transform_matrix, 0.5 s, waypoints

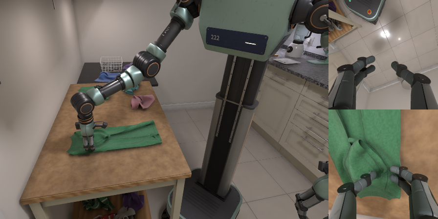R 530 -407 32, -10 -14 -98, 63 76 -17, 30, tips 0 -24 145, 12 23 147, -12 23 147. L 366 412 152, 0 0 -100, -41 91 0, 35, tips 0 27 145, 12 -26 147, -12 -26 146. Base. Camera 868 273 632, -68 -53 -50, -64 77 5
right matrix: -0.769 0.631 -0.102 0.530 0.639 0.756 -0.143 -0.407 -0.013 -0.175 -0.985 0.032; gripper: 0.030; thumb: 0.000 -0.024 0.145; index: 0.012 0.023 0.147; middle: -0.012 0.023 0.147
left matrix: -0.914 -0.405 -0.002 0.366 -0.405 0.914 0.002 0.412 0.001 0.002 -1.000 0.152; gripper: 0.035; thumb: 0.000 0.027 0.145; index: 0.012 -0.026 0.147; middle: -0.012 -0.026 0.146
base: 0.000 0.000 0.000

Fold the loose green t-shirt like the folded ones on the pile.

right matrix: -0.771 0.632 -0.081 0.532 0.637 0.762 -0.116 -0.405 -0.012 -0.140 -0.990 0.032; gripper: 0.029; thumb: 0.000 -0.025 0.145
left matrix: -0.914 -0.405 -0.002 0.366 -0.405 0.914 0.001 0.412 0.001 0.002 -1.000 0.153
